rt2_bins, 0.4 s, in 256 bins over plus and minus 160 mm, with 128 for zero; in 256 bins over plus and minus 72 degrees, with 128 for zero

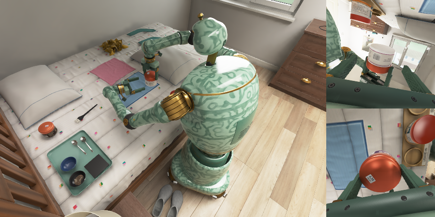R 558 61 227, 0 0 -100, -97 -26 0, 88. L 577 140 186, -26 -97 0, 97 -26 -1, 110. Base. Camera -158 587 923, 48 -44 -76, -65 -76 2

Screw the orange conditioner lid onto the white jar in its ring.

0 110 130 120 128 128 136 105 128 135 129 141 134 132 1 128 128 128
